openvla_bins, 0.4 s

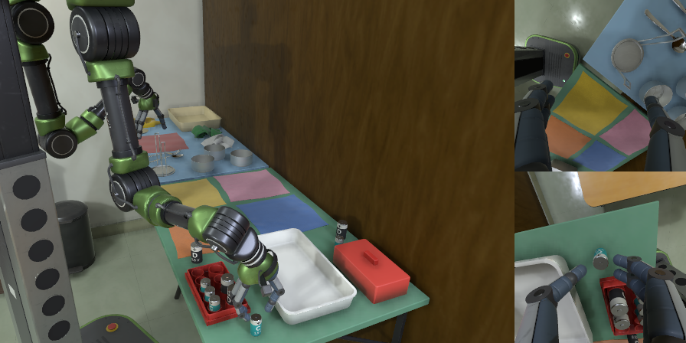R -1 314 904, -3 91 41, -95 11 -30, 38, tips 0 -28 146, 12 27 147, -12 27 146. L -426 -165 1587, -3 92 40, 52 -33 79, 126, tips 0 75 145, 12 -74 147, -12 -74 147. Base. Camera 1523, 3 -92 -40

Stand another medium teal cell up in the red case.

128 140 134 128 128 128 77 128 128 128 128 128 128 128 128 128 128 128 128 128 128 128 255 128 128 128 128 128 128 128 128 128 128 128 128
